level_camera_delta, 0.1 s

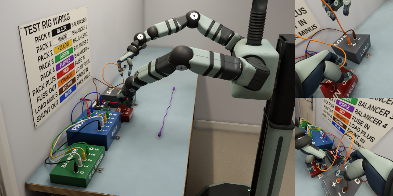R -107 493 1438, 10 90 -42, -97 -1 -25, 13, tips 13 21 104, 13 57 105, 5 36 62, -8 34 56. L -89 615 1357, 24 90 36, 81 2 -59, 13, tips 12 -21 104, 13 -57 105, 5 -37 60, -8 -34 55. Base. Camera 678, 0 40 92, 100 -1 0

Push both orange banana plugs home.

R499501500500500500501t500499500i500500500m500500500r500500500 L503515498499500498499t500500500i500500500m500500502r500500501 B500500500
